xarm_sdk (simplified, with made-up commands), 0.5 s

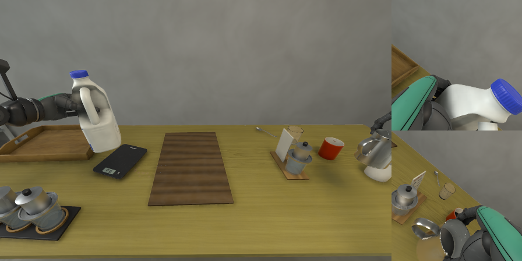R 560 -628 420, 0 -1 -100, 100 0 0, 65, tips 15 8 125, 24 89 125, 6 87 126, -10 43 56, -22 42 51. L 629 333 511, 50 -82 -29, -84 -54 8, 61, tips 6 -5 123, 20 -80 126, 4 -82 126, -12 -86 121, -27 -89 109. Base. Head 0 24. Camera 158 0 702, 85 0 -53, 0 -100 0
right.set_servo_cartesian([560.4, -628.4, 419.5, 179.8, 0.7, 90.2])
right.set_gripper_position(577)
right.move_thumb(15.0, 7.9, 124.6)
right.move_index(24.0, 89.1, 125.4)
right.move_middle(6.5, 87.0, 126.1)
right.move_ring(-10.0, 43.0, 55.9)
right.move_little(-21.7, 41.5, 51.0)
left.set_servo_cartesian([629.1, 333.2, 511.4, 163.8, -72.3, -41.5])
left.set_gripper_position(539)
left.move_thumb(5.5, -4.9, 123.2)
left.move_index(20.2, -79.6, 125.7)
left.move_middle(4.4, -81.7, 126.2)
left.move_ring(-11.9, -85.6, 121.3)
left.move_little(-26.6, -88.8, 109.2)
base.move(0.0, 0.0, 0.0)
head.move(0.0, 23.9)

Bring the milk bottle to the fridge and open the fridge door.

right.set_servo_cartesian([559.4, -628.8, 344.1, 179.6, 0.8, 90.2])
right.set_gripper_position(445)
right.move_thumb(17.2, 39.5, 119.6)
right.move_index(22.0, 70.5, 124.3)
right.move_middle(7.0, 72.8, 124.3)
right.move_ring(-10.0, 42.7, 55.9)
right.move_little(-21.2, 41.3, 51.2)
left.set_servo_cartesian([627.1, 333.6, 514.4, 162.4, -72.2, -40.2])
left.set_gripper_position(405)
left.move_thumb(16.1, -49.9, 114.4)
left.move_index(19.4, -54.6, 120.7)
left.move_middle(4.9, -64.9, 121.4)
left.move_ring(-11.6, -81.9, 121.2)
left.move_little(-25.8, -86.1, 110.1)
base.move(0.0, 0.1, 0.0)
